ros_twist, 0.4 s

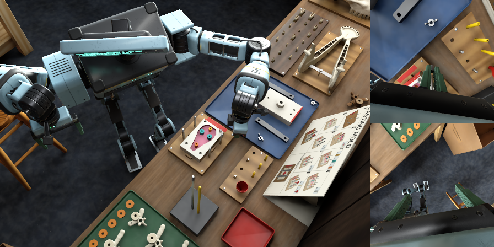R 380 -322 279, 0 0 -100, 0 -100 0, 110. L 547 264 91, 1 1 -100, 86 -52 0, 9. Base. Camera 1021 -187 1201, -47 22 -85, 45 89 -1

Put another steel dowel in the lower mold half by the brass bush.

right_twist: {linear: {x: 0.000, y: 0.000, z: 0.000}, angular: {x: 0.00, y: 0.00, z: 0.00}}
right_gripper: {position: 0.110}
left_twist: {linear: {x: -0.209, y: -0.117, z: 0.011}, angular: {x: 0.00, y: 0.00, z: 0.00}}
left_gripper: {position: 0.000}
cmd_vel: {linear: {x: 0.000, y: 0.000}, angular: {z: 0.000}}
